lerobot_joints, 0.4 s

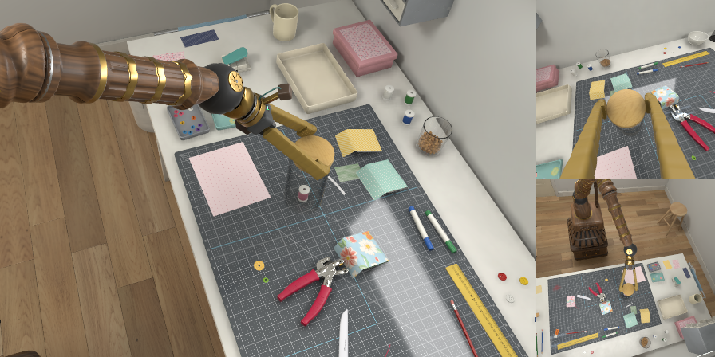R joints -18 34 93 -53 23 -109, 1085 253 217, 67 -10 -74, -15 -99 0, 97. Camera 685 -383 1167, 24 52 -82, 94 -34 5
{"j1.pos": -18.5, "j2.pos": 33.7, "j3.pos": 92.9, "j4.pos": -52.7, "j5.pos": 22.7, "j6.pos": -108.8, "grip.pos": 70}

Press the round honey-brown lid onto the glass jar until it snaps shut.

{"j1.pos": -18.9, "j2.pos": 33.7, "j3.pos": 95.7, "j4.pos": -68.1, "j5.pos": 21.1, "j6.pos": -93.4, "grip.pos": 61}
